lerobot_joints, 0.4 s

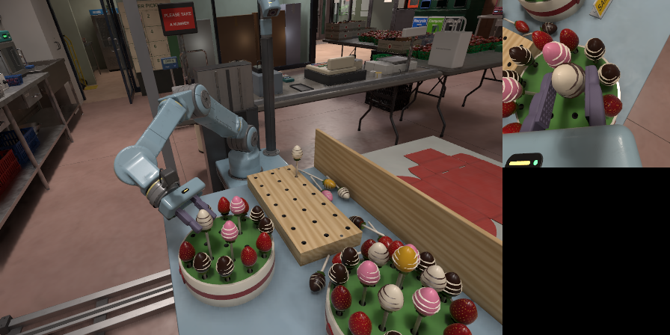R joints 45 46 15 59 31 75 65, 700 -295 180, 71 51 -50, 60 -80 3, 33. Torso joints 351. Base. Camera 1153 -314 556, -83 26 -50, 34 94 -7
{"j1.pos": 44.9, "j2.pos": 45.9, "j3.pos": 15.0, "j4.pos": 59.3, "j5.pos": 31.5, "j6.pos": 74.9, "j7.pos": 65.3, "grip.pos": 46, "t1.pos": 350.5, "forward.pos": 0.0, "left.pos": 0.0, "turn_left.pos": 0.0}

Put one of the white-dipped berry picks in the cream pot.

{"j1.pos": 45.1, "j2.pos": 46.3, "j3.pos": 15.3, "j4.pos": 60.7, "j5.pos": 32.2, "j6.pos": 73.7, "j7.pos": 64.2, "grip.pos": 45, "t1.pos": 350.5, "forward.pos": 0.0, "left.pos": -0.1, "turn_left.pos": 0.0}
